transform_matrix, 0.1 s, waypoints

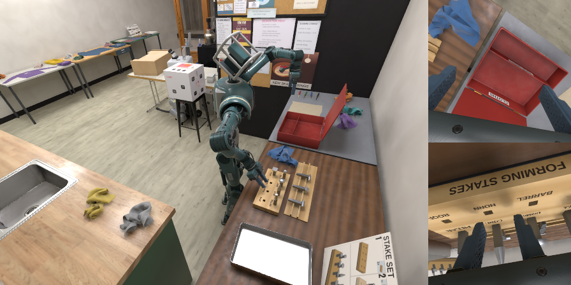R 231 -412 76, 61 -23 -76, 34 94 -1, 38. L 402 107 428, 0 0 -100, 0 100 0, 110. Base. Camera 121 -1238 1005, -16 78 -61, 99 14 -7
right matrix: -0.718 0.336 0.609 0.231 0.248 0.942 -0.227 -0.412 -0.650 -0.012 -0.760 0.076; gripper: 0.038
left matrix: -1.000 0.000 0.000 0.402 0.000 1.000 0.000 0.107 0.000 0.000 -1.000 0.428; gripper: 0.110
base: 0.000 0.000 0.000

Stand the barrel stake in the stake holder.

right matrix: -0.809 0.334 0.483 0.244 0.282 0.942 -0.180 -0.428 -0.516 -0.009 -0.857 0.096
left matrix: -1.000 0.000 0.000 0.402 0.000 1.000 0.000 0.107 0.000 0.000 -1.000 0.427
